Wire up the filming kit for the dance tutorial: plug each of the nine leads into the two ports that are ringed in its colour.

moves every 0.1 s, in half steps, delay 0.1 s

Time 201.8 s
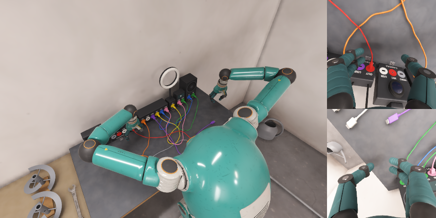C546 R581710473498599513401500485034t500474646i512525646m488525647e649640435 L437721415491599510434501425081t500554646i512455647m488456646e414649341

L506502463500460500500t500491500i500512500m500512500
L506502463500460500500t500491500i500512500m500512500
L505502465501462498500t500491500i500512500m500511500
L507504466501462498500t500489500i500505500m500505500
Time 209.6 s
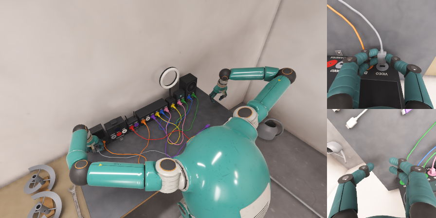C546 R581710473498599513401500485034t500474646i512525646m488525647e649640435 L378731395501599514414508450014t500517644i512485646m488485646e411655322

L493506510
L493502510
L494502508
L493500510t500477490i500519492m500519492
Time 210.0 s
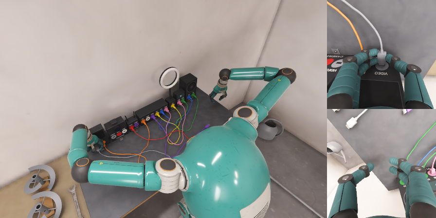C546 R581710473498599513401500485034t500474646i512525646m488525647e649640435 L377733397501599514414508450014t500517644i512485646m488485646e411656325

L491500514t500475487i500521490m500521490
L490500515t500472485i500524489m500524489
L490500517t500471484i500525488m500525488
L490500515
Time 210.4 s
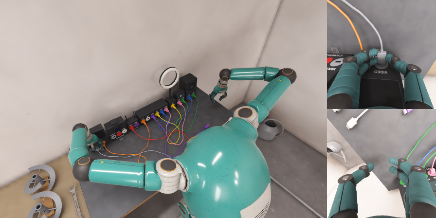C546 R581710473498599514401500485034t500474646i512525646m488525647e649640435 L376733398501599513414508450014t500516644i512485646m488485646e411657327

hold
hold
L493498514498500508500t500467480i500527486m500527486
L496496514494500513500i500528486m500528486
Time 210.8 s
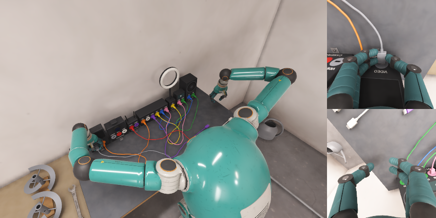C546 R581710473498599514401500485034t500474646i512525646m488525647e649640435 L376733398501599513414508450014t500516644i512485646m488485646e411657327

L495496515498500510500
L493498514
L491502514e501494512
L493506514e501496512
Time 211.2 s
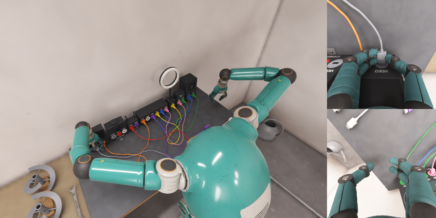C546 R581710473498599514401500485034t500474646i512525646m488525647e649640435 L376732398496599509413501450014t500516644i512485646m488485646e411656328

L493506514
hold
L492502516
L490500517
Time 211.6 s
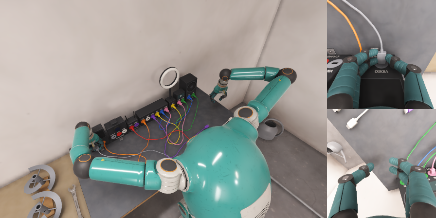C546 R581710473498599514401500485034t500474646i512525646m488525647e649640435 L375733398496599510413501450014t500516644i512485646m488485646e411655329

L490500517
hold
L495502511
L497502507
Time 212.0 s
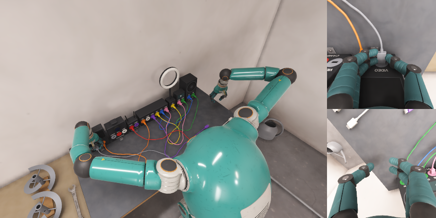C546 R581710473498599514401500485034t500474646i512525646m488525647e649640435 L375732399496599510413501450014t500516644i512485646m488485646e411656329

L497502507
hold
hold
R504506497500512500500t500504499i500498500m500497500 L500502504t500482492i500515494m500515494
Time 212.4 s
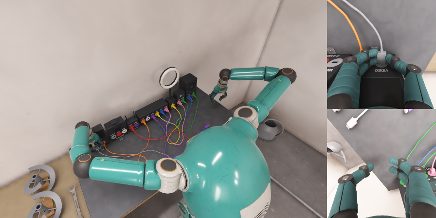C546 R581710473498599514401500485034t500474646i512525646m488525647e649640435 L375732399496599510413501450014t500516644i512485646m488485646e411655329

R508512493499526502500t500516495i500489497m500489497 L502502501t500501500i500501500m500501500
R513518491499544502500t500505499i500497500m500497500 Lt500501500i500499500m500499500
R516520490499558502500t500515494i500488496m500488496 Lt500502500i500497500m500497500
R514518489500564504500t500494502i500502501m500502501 Lt500502500i500496500m500496500
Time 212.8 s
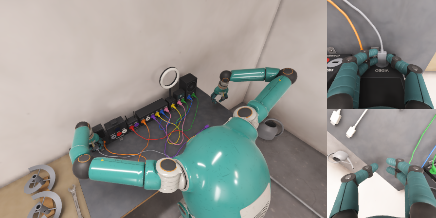C546 R583713471500599513400499510018t500484643i512519645m488519646e650639434 L376732399495599511413501450018t500519645i512483646m488484646e411655328

R515518487500568504500 L501498498
R515518487501568503500 L507480490
R514516489501564503500i500503501m500503501 L513462482t500503500i500496500m500495500
R514516489501556503500 L520456476500496500500t500504500i500495500m500494500
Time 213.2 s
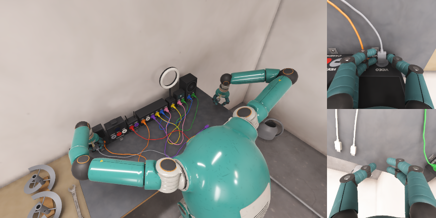C546 R586717469504599513417496556024t500479645i512520646m488520646e650639433 L376730397495599511413501450023t500521645i512480646m488481646e411654326

R514516489499546502500i500501501e504506497 L529456472500490500500
R511514492499532502500e506508496 L548464454497482501500t500503501
R508510493502520501500 L565470438499474502500
L576472428500466500500
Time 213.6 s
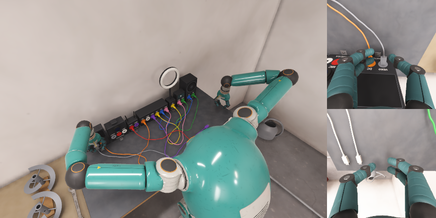C546 R589720467506599511438495578025t500478645i512521647m488521646e651640433 L385721389493599510419500442032t500525645i512476646m488475646e412648316

R504502497500502500500 L582470424500462500500t500501500
L582472426500464500500
L579474427500466500500
L570476436500472500500
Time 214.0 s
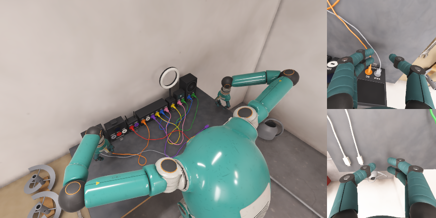C546 R590721466507599512440495580026t500478645i512521647m488521646e651640432 L402715373490599509437500422034t500526645i512475646m488475646e416643297

L556480447498480499500
L539486463498488499500
L526492477
L514496489
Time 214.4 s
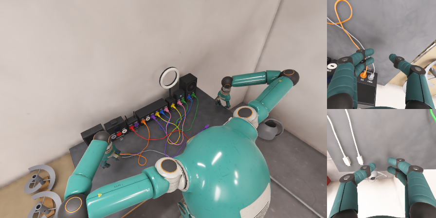C546 R590720466507599512440495580026t500478645i512521647m488521646e651640432 L413711363488599508448500415034t500526645i512475646m488475646e422641285

hold
hold
hold
B500501500
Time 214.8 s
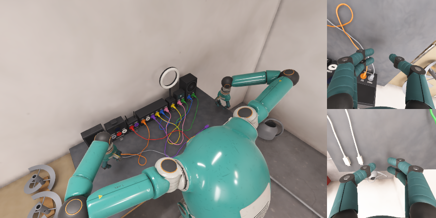C546 R590720466507599512440495580026t500478645i512521647m488521646e651640432 L414711362488599507448500415034t500526645i512475646m488475646e423640284

B499505500
B498512500
B497518500
B496524500
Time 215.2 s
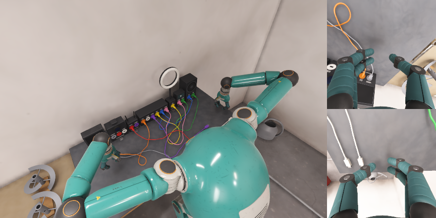C546 R587721464506599512440495580026t500478645i512521647m488521646e650640431 L412710360488599507448500415034t500526645i512475646m488475646e421640282

B495529500
B494532500
B494533500
B494535500
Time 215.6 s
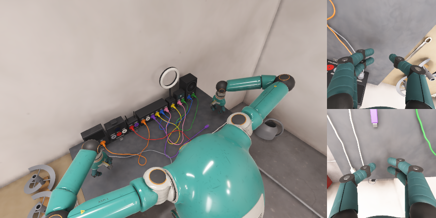C546 R578720455507599512440495580026t500478645i512521647m488521646e641640422 L403711351488599507448500415034t500526645i512475646m488475646e413640274

B494535500
B494533500
B494530500
B495526499
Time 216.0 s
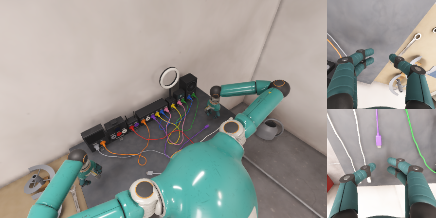C546 R567720445507599512440495580026t500478645i512521647m488521646e630640412 L391711340489599507448500415034t500526645i512475646m488475646e401640263

B497521499
B498515500
B498509501
hold
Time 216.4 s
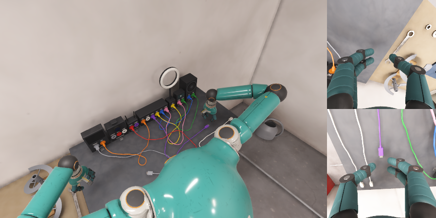C546 R560720439507599512440495580026t500478645i512521647m488521646e623640405 L385711334489599507448500415034t500526645i512475646m488475646e394640257

hold
hold
hold
hold
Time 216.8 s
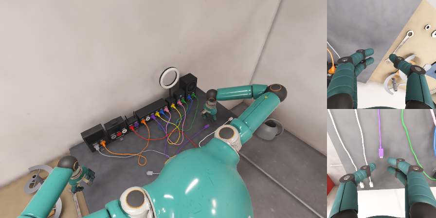C546 R561721439507599512440495580026t500478645i512521647m488521646e623640404 L385711334488599507448500415034t500526645i512475646m488475646e394640256

hold
hold
R500504500
R499518502
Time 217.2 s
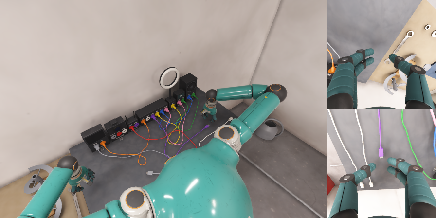C546 R561721438507599512440494580026t500478645i512521647m488521646e622640404 L385711334488599507448500415034t500526645i512475646m488475646e394640256

R499532502
R499532502
R499526502
R500516500
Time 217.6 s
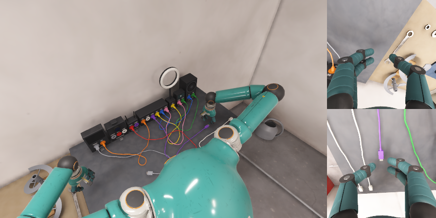C546 R560726439506599512440495580026t500478645i512521647m488521646e621641406 L385711334488599507448500415034t500526645i512475646m488475646e394640256

hold
R500500500
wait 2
R498520499
R497540501
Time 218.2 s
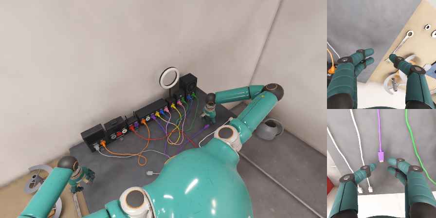C546 R560728439507599512440495580026t500478645i512521647m488521646e621641407 L385711334488599507448500415034t500526645i512475646m488475646e394640256

R497548501
R498544499
R499536497
R501528498t500503501i500495500m500496501
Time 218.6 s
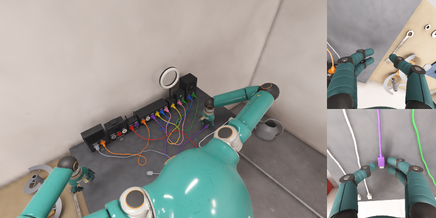C546 R560737439507599512440495580026t500478645i512521647m488521646e618644411 L385711334488599507448500415034t500526645i512475646m488475646e394640256

R500522500t500504501m500496501
R500516500t500504500i500494500m500495500
R500508500t500506500i500494500m500494500
Ri500494500m500493500
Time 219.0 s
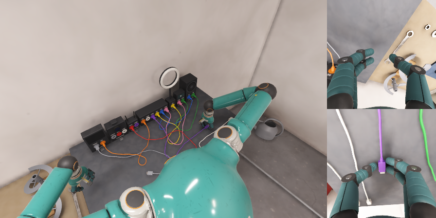C546 R560742439507599512440495580019t500481646i512517647m488517647e617645413 L385711334488599507448500415034t500526645i512475646m488475646e394640256

R499506502t500505500i500494500
R499508502t500506498i500495498m500495498
Rt500519491i500486493m500486493
Rt500530483i500478488m500478488
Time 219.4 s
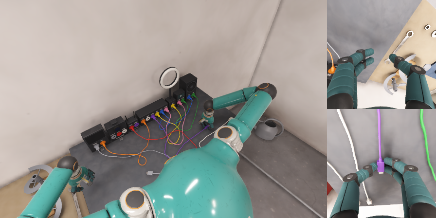C546 R560741439507599512440495580014t500483646i512513647m488513648e617645413 L385711334488599507448500415034t500526645i512475646m488475646e394640256

Rt500532481i500476487m500476487
Ri500476488
hold
Rm500476488
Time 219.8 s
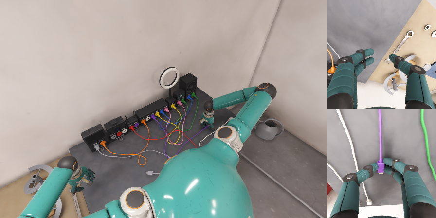C546 R560742439507599511440495580010t500485644i512512646m488512646e617645413 L385711334488599507448500415034t500526645i512475646m488475646e394640256

R499502502t500530483
R496484503
R490460502500498500500
R475442497500492500500t500525487i500480491m500480490
R456434495500484500500t500522489i500483492m500483492
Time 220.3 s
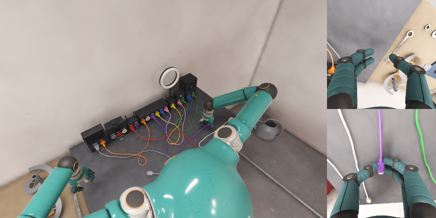C546 R559738439506599512439495579010t500485644i512512646m488512646e618644412 L385711334488599507448500415034t500526645i512475646m488475646e394640256

R431438492498474499500
R408446489498466499500
R395468488500460500500e433512561
R389488487500456500500e420512566
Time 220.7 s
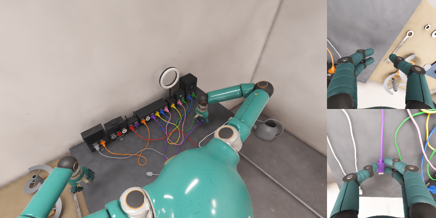C546 R545725437504599512426495567010t500485644i512513646m488512646e612644417 L385711334488599507448500415034t500526645i512475646m488475646e394640256

R387498486500452500500e403516565
R388500485500452500500e403514556
R385500486500450500500
R387502486500446500500
